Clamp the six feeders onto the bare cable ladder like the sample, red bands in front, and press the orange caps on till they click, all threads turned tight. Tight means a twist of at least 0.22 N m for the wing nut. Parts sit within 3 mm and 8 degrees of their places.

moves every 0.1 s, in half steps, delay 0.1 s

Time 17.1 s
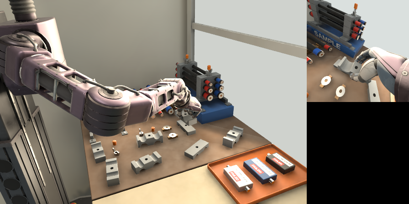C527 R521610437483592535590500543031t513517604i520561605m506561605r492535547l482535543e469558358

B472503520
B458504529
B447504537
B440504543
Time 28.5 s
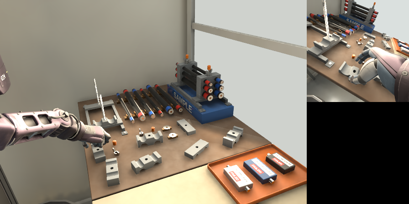C527 R439621416485592536593500538046t512510604i520568605m505569605r491533556l482532550e405549335

hold
hold
R499516502500502500500
R499532502
R498544501
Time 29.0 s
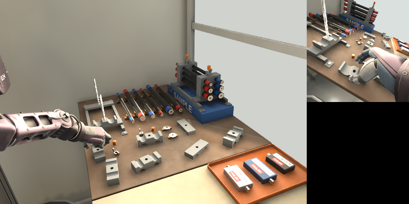C527 R440623416485592537593500537046t512510604i520568605m505569605r491533556l482532550e406550335

R498540501498500499500
R498524501
R499510502
hold
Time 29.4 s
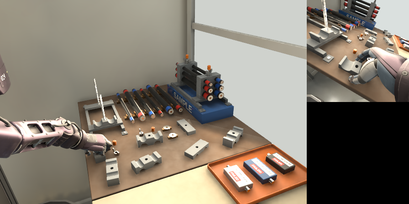C527 R440629416486592536593500537046t512510604i520568605m505569605r491533556l482532550e407554337

Rt500505500i500495500m500495500
hold
Rt500505500i500495500m500495500
Rt500504500i500495500m500495500
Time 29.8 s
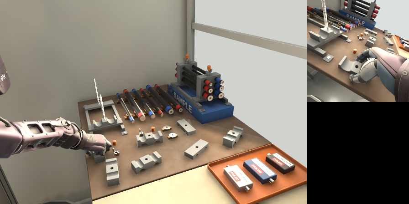C527 R440630416486592536593500537040t513513604i520565605m505565605r491533556l482532550e407554337

Rt500504500i500495500m500495500
Rt500504500i500495500m500495500
Rt500503500i500499500m500499500
Rt501510498i499497499m500497499r500501498l500501499
Rt501517496i499494498m500494497r500500497l500500498
Rt501518495i499492498m499492497
Rt501518496i499490498m499490497r500500498l501500498
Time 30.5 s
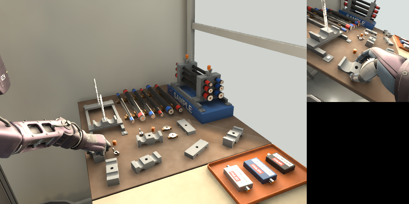C527 R440629416486592536593500537032t513517604i520561605m506561605r492534554l482533549e407554337

Rr500500498l501501498
Rr500500498
Rm500491498r500500498l500500498
hold
Rr500500498l500500498
R499488502
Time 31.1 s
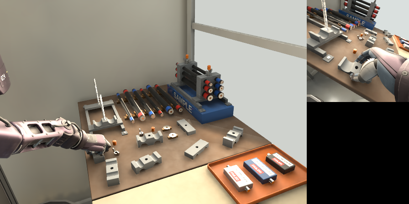C527 R440630416486592536593500537031t512517604i520560605m505560605r492533551l482533545e407554337

R501468502
R499440502r500501498l500501499
R497412505
R490398517500492500500
